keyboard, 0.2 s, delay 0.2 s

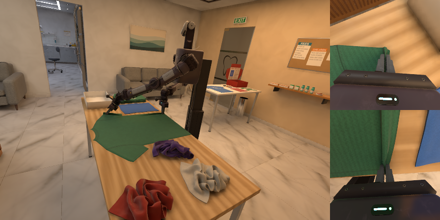R 41 609 1478, 0 100 0, -50 0 87, 4. L -465 605 1331, -58 81 4, 6 0 100, 4. Base. Camera 1423, 4 36 93, 99 -11 0

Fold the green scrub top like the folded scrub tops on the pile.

R> d1 r11 s3 L> d5 r28 s8 q3
